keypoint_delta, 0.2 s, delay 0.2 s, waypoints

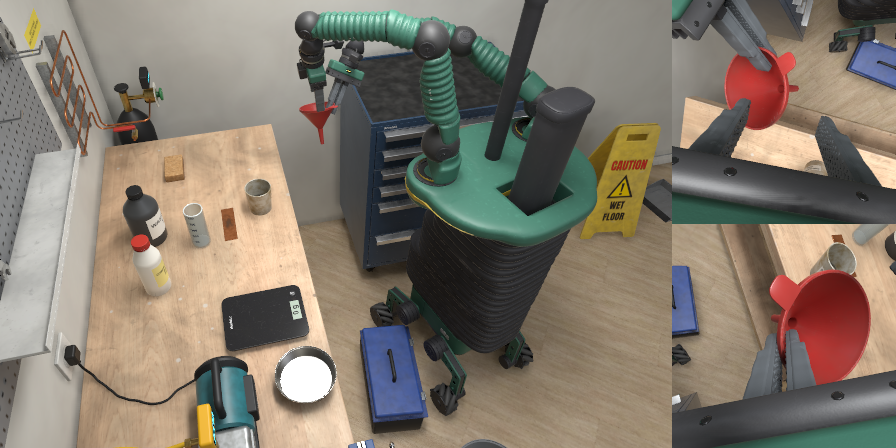R -16 971 1412, -37 80 -48, -88 -47 -9, 7. L -56 878 1337, 5 97 24, 24 22 -94, 70. Base. Camera 1211, 0 73 68, 100 0 0

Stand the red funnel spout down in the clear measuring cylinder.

R497499495494501509507508509 L503500504490500491496504493 B500501500
